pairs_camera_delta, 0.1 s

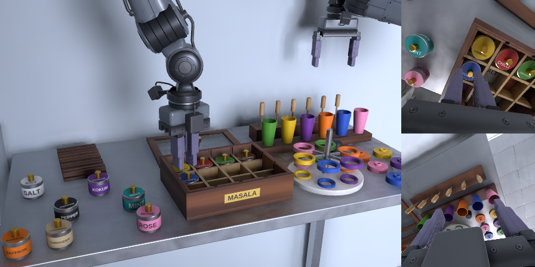R 375 -203 1210, 0 93 37, 100 -3 8, 94. L -33 57 907, -1 93 37, 81 -21 54, 22. Base. Camera 479, 0 -93 -37

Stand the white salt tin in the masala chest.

R: position x=+0 y=+0 z=+0 | L: position x=-43 y=-17 z=-6 rotation rx=+0.0 ry=+0.9 rz=-0.1 grip=+7 | base forward=+0 left=+0 turn_left=+0.0
